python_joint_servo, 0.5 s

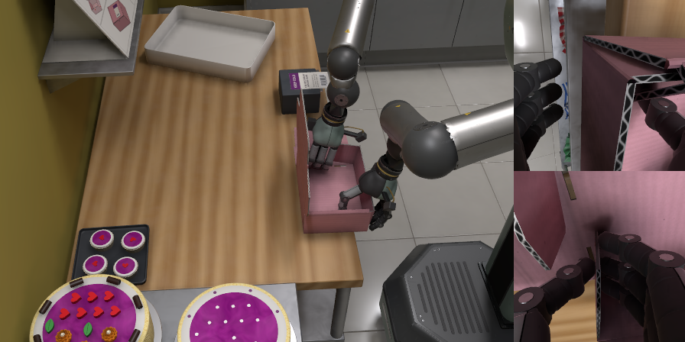R joints 86 18 -113 93 -62 -17 81, 545 -67 857, 22 0 -98, 13 99 3, 1, tips 0 -12 144, 23 8 148, 0 7 147, -23 7 146. L joints 82 15 -121 108 -69 -40 4, 459 93 820, 37 11 -92, 93 -3 37, 68, tips 0 44 145, 23 -41 147, 0 -41 147, -23 -41 146. Torso joints 800. Base. Camera 736 1035 1992, -2 -69 -73, -100 5 -2
right.servo_j([1.502, 0.314, -1.972, 1.622, -1.088, -0.299, 1.422])
right.gripper.move(0.001)
right.move_thumb(0.000, -0.012, 0.144)
right.move_index(0.023, 0.008, 0.148)
right.move_middle(0.000, 0.007, 0.147)
right.move_ring(-0.023, 0.007, 0.146)
left.servo_j([1.424, 0.269, -2.104, 1.892, -1.205, -0.691, 0.075])
left.gripper.move(0.068)
left.move_thumb(0.000, 0.044, 0.145)
left.move_index(0.023, -0.041, 0.147)
left.move_middle(0.000, -0.041, 0.147)
left.move_ring(-0.023, -0.041, 0.146)
torso.move(0.800)
base.move(0.000, 0.000, 0.000)

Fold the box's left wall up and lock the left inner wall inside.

right.servo_j([1.500, 0.312, -1.973, 1.617, -1.086, -0.298, 1.418])
right.gripper.move(0.024)
right.move_thumb(0.000, -0.022, 0.145)
right.move_index(0.023, 0.019, 0.147)
right.move_middle(0.000, 0.019, 0.147)
right.move_ring(-0.023, 0.018, 0.147)
left.servo_j([1.420, 0.274, -2.104, 1.878, -1.193, -0.669, 0.050])
left.gripper.move(0.064)
left.move_thumb(0.000, 0.039, 0.145)
left.move_index(0.023, -0.042, 0.147)
left.move_middle(0.000, -0.042, 0.147)
left.move_ring(-0.023, -0.040, 0.146)
